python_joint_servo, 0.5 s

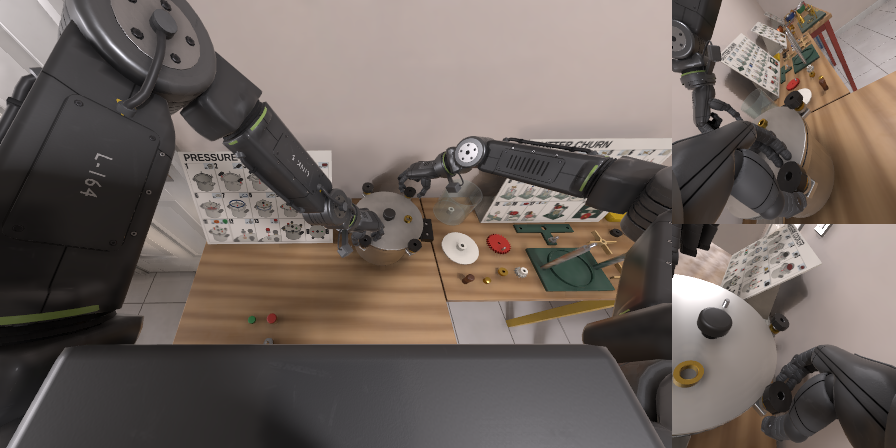R joints 85 53 -109 86 111 -36 -38, 558 -227 164, 0 -2 -100, 54 84 -2, 37, tips 12 14 105, 20 64 105, 5 65 105, -8 34 54, -18 33 48. L joints 115 -4 -145 113 -1 -18 127, 394 -80 166, -1 -2 -100, -39 92 -1, 37, tips 12 -14 104, 19 -64 105, 5 -64 105, -8 -34 54, -18 -33 47. Torso joints 874. Base. Head 0 58. Camera 123 -3 679, 53 0 -85, 0 -100 0
right.servo_j([1.487, 0.922, -1.896, 1.508, 1.938, -0.623, -0.666])
right.gripper.move(0.037)
right.move_thumb(0.012, 0.014, 0.105)
right.move_index(0.020, 0.064, 0.105)
right.move_middle(0.005, 0.065, 0.105)
right.move_ring(-0.008, 0.034, 0.054)
right.move_little(-0.018, 0.033, 0.048)
left.servo_j([2.004, -0.064, -2.532, 1.966, -0.024, -0.307, 2.220])
left.gripper.move(0.037)
left.move_thumb(0.012, -0.014, 0.104)
left.move_index(0.019, -0.064, 0.105)
left.move_middle(0.005, -0.064, 0.105)
left.move_ring(-0.008, -0.034, 0.054)
left.move_little(-0.018, -0.033, 0.047)
torso.move(0.874)
base.move(0.000, 0.000, 0.000)
head.move(-0.001, 1.012)

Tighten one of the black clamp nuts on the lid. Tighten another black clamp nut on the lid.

right.servo_j([1.365, 0.683, -1.685, 1.022, 2.231, -1.287, -1.688])
right.gripper.move(0.032)
right.move_thumb(0.013, 0.017, 0.105)
right.move_index(0.020, 0.061, 0.106)
right.move_middle(0.005, 0.061, 0.106)
right.move_ring(-0.008, 0.034, 0.055)
right.move_little(-0.018, 0.033, 0.049)
left.servo_j([1.824, -0.050, -2.274, 2.035, 0.721, -1.045, 2.139])
left.gripper.move(0.011)
left.move_thumb(0.014, -0.029, 0.102)
left.move_index(0.019, -0.058, 0.104)
left.move_middle(0.005, -0.058, 0.104)
left.move_ring(-0.008, -0.033, 0.053)
left.move_little(-0.017, -0.033, 0.047)
